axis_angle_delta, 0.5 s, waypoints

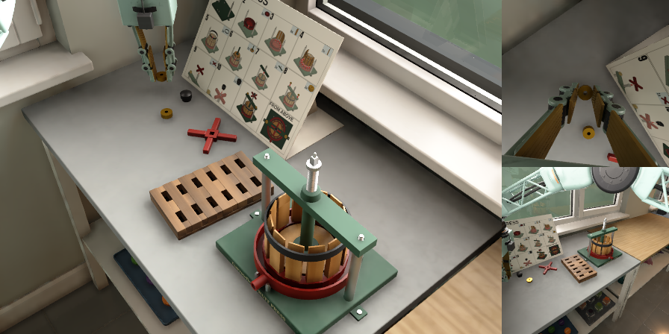R 886 667 64, 6 5 -100, 75 -66 1, 29. Base. Camera 319 -409 906, 44 55 -71, 78 -63 -1

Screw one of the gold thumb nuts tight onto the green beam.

position: -2.8 -13.3 5.2; rotation: -0.06 0.04 1.00 32.7; gripper: 1.8
base: 0.0 0.0 0.0
